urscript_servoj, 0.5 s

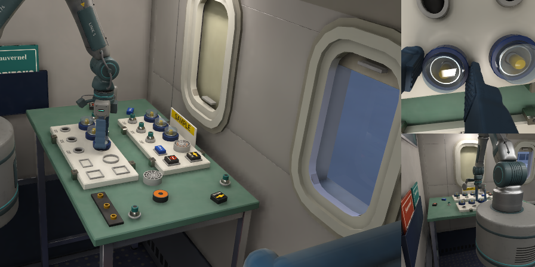R joints -2 32 126 0 22 27, 453 16 42, -1 0 -100, 42 91 -1, 56. Torso joints 159. Base. Camera -18 -1403 755, 47 78 -41, 88 -47 9
servoj([-0.0346, 0.5672, 2.2027, 0.0028, 0.3843, 0.4693])
rq_move(96)
set_torso([0.159])
set_base([0.000, 0.000, 0.0000])

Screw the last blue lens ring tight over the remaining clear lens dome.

servoj([0.0309, 0.5867, 2.1659, -0.0028, 0.3889, 1.6175])
rq_move(107)
